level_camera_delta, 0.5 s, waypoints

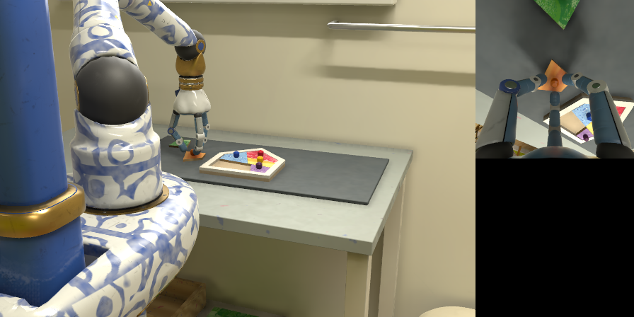R -116 424 1387, -1 100 0, 100 1 -9, 29, tips 0 -23 147, 19 11 147, -19 11 146. Base. Camera 1240, 0 31 95, 100 1 0

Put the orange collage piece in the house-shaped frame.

R500507500500500500482t500510500i491495500m507496500 B500500500
